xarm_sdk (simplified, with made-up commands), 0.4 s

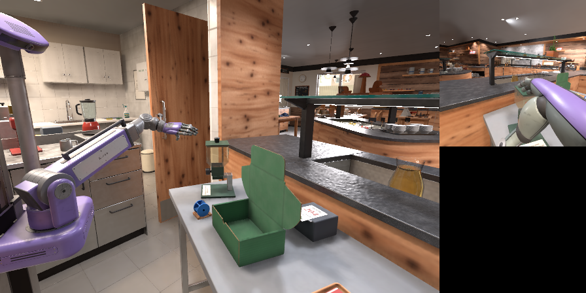R 620 285 279, 71 19 -68, 56 -74 37, 93, tips 15 -28 111, 21 122 107, 4 123 111, -13 123 107, -30 118 85. Base. Camera 343 -913 482, 35 91 -21, 93 -36 -1
arm.set_servo_cartesian([620.3, 285.3, 278.5, 151.3, -39.1, 56.2])
arm.set_gripper_position(850)
arm.move_thumb(14.9, -28.1, 111.0)
arm.move_index(21.2, 121.6, 107.3)
arm.move_middle(3.8, 123.0, 111.4)
arm.move_ring(-12.6, 123.2, 107.1)
arm.move_little(-29.6, 117.5, 85.0)
base.move(0.0, 0.0, 0.0)

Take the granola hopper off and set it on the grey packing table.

arm.set_servo_cartesian([625.6, 243.3, 290.0, 146.2, -52.8, 47.7])
arm.move_thumb(14.7, -27.5, 111.4)
arm.move_index(21.2, 121.7, 107.2)
arm.move_middle(3.8, 122.2, 110.9)
arm.move_ring(-12.6, 123.0, 107.2)
arm.move_little(-30.1, 118.0, 84.9)
base.move(0.1, 0.1, 0.0)
